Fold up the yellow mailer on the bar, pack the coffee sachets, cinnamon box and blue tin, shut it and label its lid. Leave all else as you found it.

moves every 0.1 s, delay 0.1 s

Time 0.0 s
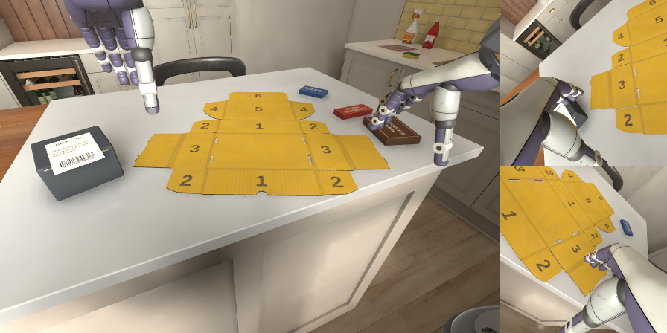C538 R566554336500600500459500591096t515488623i521606624m504606625r487607622l472604602e631527257 L468532333500600500541500409096t515512623i521394624m504394625r487393622l472396602e411506266 E476538

hold
R500499500 L500499500
R500496500e500496500 L500496500e500496500
R500491500e500491500 L500491500e500491500
R500487500e500486500 L500487500e500486500
R500483500e500482500 L500483500e500482500
R500479500e500479500 L500479500e500479500
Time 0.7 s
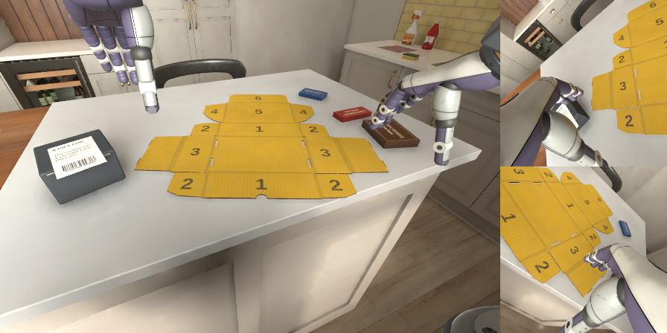C538 R566553336500600500459500591096t515488623i521606624m504606625r487607622l472604602e631527257 L468532333500600500542500409096t515512623i521394624m504394625r487393622l472396602e411506265 E476538

R500475500e500477501 L500475500e501477500
R500471500e499476501 L500472500e502476500
R500474500e500477501 L500474500e501477500
R500478500e500478500 L500478500e500478500
R500480500e500479500 L500479500e500478500
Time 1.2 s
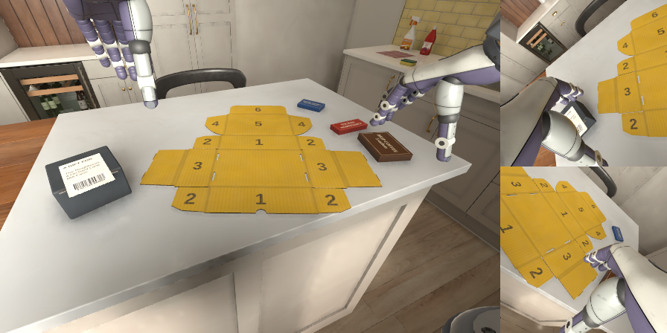C538 R566552336500600500459500591096t515488623i521606624m504606625r487607622l472604602e631526257 L468530333500600500542500409096t515512623i521394624m504394625r487393622l472396602e411505265 E476538

R500478500e500478500 L500478500e500478500
R500477500e500478500 L500477500e500477500
R500477500e500477500 L500477500e500477500
R500478500e500477500 L500478500e500477500
R500478500e500477500 L500478500e500478500
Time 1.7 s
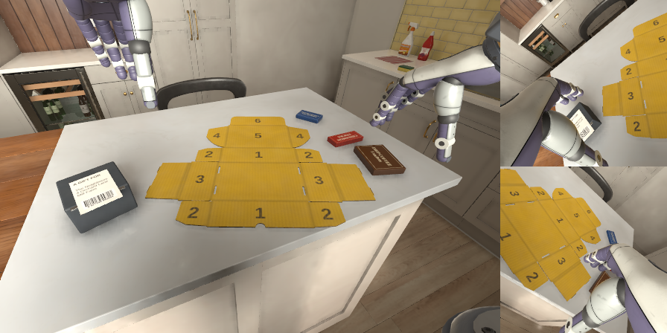C538 R566552336500600500459500591096t515488623i521606624m504606625r487607622l472604602e631526257 L468530333500600500542500409096t515512623i521394624m504394625r487393622l472396602e412505265 E476538

R500479500e500478500 L500479500e500478500
R500477500e500478500 L500477500e500478500
R500478500e500478500 L500478500e500478500
R500479500e500479500 L500479500e500479500
R500480500e500479500 L500480500e500479500
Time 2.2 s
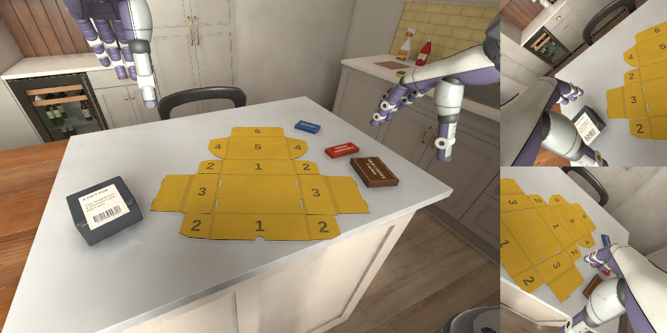C538 R566552336500600500459500591096t515488623i521606624m504606625r487607622l472604602e631526257 L468530333500600500542500409096t515512623i521394624m504394625r487393622l472396602e412505265 E476538

R500480500e500479500 L500480500e500479500
R500478500e500478500 L500478500e500478500
R500477500e500478500 L500477500e500478500
R500478500e500478500 L500478500e500478500
R500480500e500479500 L500480500e500479500
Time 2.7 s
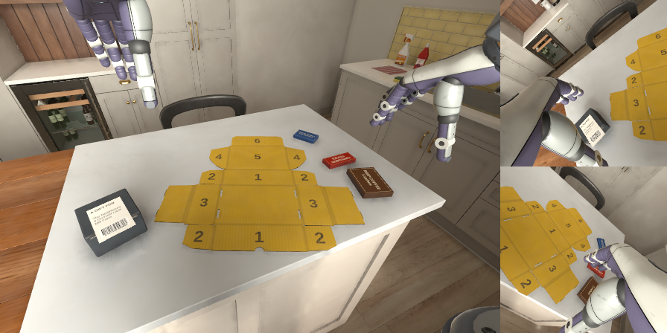C538 R566552336500600500459500591096t515488623i521606624m504606625r487607622l472604602e631526257 L468530333500600500542500409096t515512623i521394624m504394625r487393622l472396602e411505265 E476538

R500480500e500479500 L500480500e500479500
R500479500e500479500 L500479500e500479500
R500478500e500479500 L500479500e500479500
R500479500e500479500 L500479500e500479500
R500479500e500479500 L500479500e500479500
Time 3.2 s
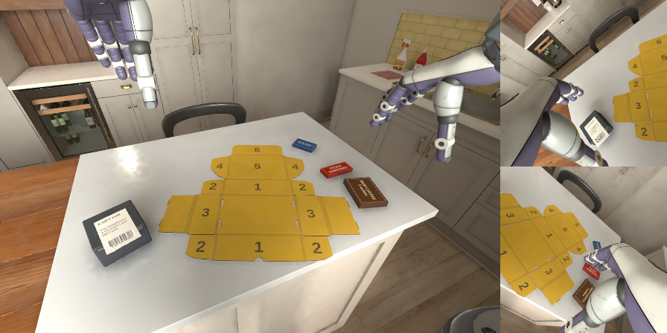C538 R566552336500600500459500591096t515488623i521606624m504606625r487607622l472604602e631526257 L468530333500600500542500409096t515512623i521394624m504394625r487393622l472396602e411505265 E476538

R500479500e500479500 L500479500e500479500
R500479500e500479500 L500479500e500479500
R500482500e500480499 L500481500e499480501
R500486500e501481499 L500485500e498481501
R500490500e501486499 L500490500e498486501
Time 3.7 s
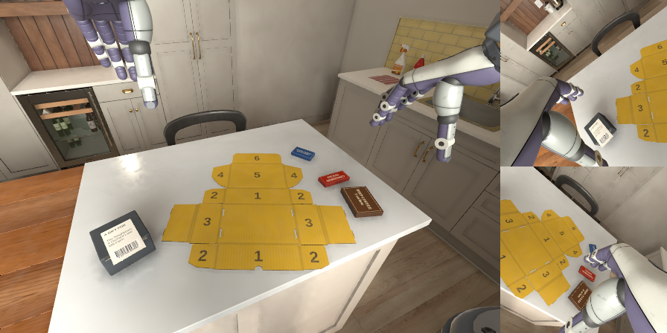C538 R566552336500600500459500591096t515488623i521606624m504606625r487607622l472604602e631526257 L468531333500600500541500409096t515512623i521394624m504394625r487393622l472396602e411505265 E476538

R500494500 L500495500
hold
hold
hold
hold
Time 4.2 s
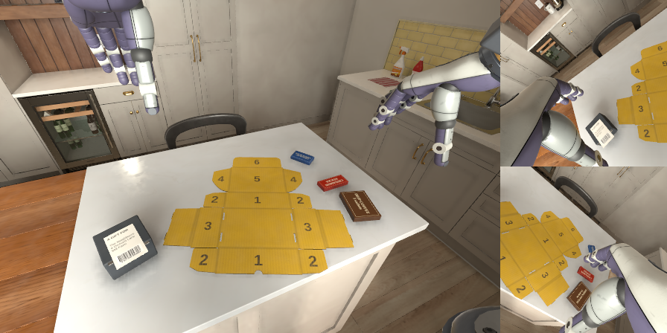C538 R566554336500600500459500591096t515488623i521606624m504606625r487607622l472604602e631527257 L468532333500600500541500409096t515512623i521394624m504394625r487393622l472396602e411506266 E476538

hold
B500497501
B500488505
B499475509
B499463513
B498453517
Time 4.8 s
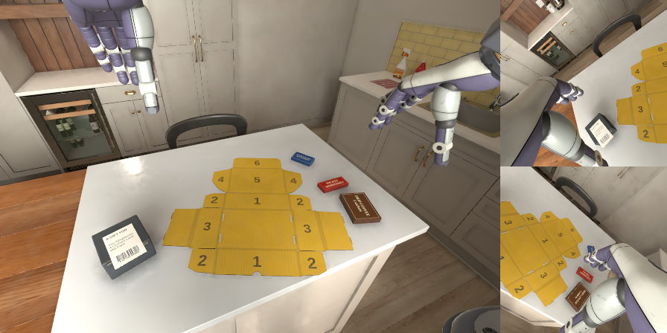C538 R566553336501600500459500591096t515488623i521606624m504606625r487607622l472604602e633527257 L468532333501600500542500409096t515512623i521394624m504394625r487393622l472396602e413506267 E476538

B497445520
B497441521
B495438522
B493437523
B493440522
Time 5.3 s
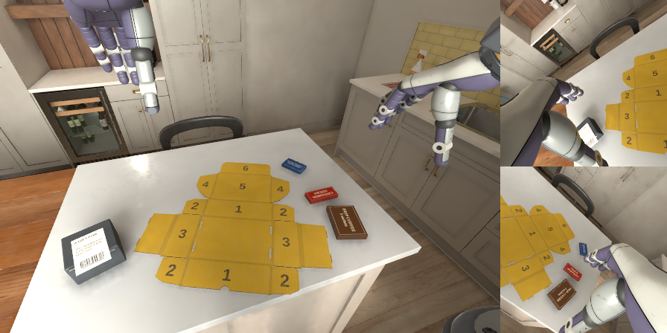C538 R566554336500600500459500591096t515488623i521606624m504606625r487607622l472604602e631527256 L468532333500600500541500409096t515512623i521394624m504394625r487393622l472396602e411506265 E476538

B493444521
B493451519
B493460515
B494471511
B497483506
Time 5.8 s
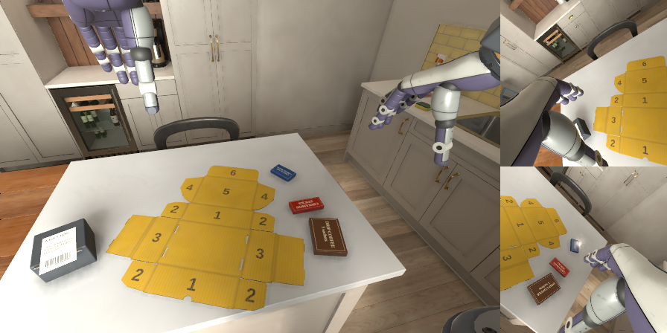C538 R565554336500600500459500591096t515488623i521606624m504606625r487607622l472604602e629527256 L468532333500600500542500409096t515512623i521394624m504394625r487393622l472396602e409506265 E476538

B499494502
hold
R495499499
hold
hold
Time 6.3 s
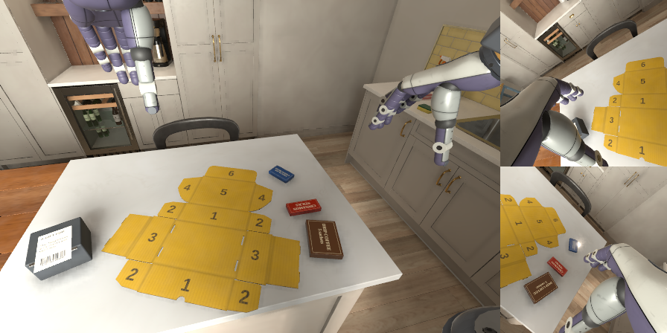C538 R566553336500600500459500591096t515488623i521606624m504606625r487607622l472604602e632527257 L468532333500600500542500409096t515512623i521394624m504394625r487393622l472396602e412506266 E476538

hold
hold
hold
hold
hold
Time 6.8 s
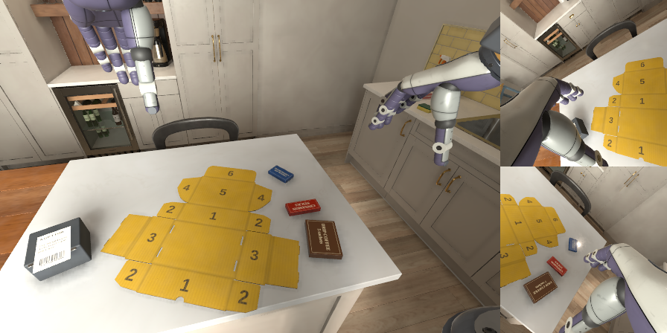C538 R565554336500600500459500591096t515488623i521606624m504606625r487607622l472604602e630527257 L468532333500600500541500409096t515512623i521394624m504394625r487393622l472396602e410506266 E476538

hold
E503502
E521513
E550529
E576545
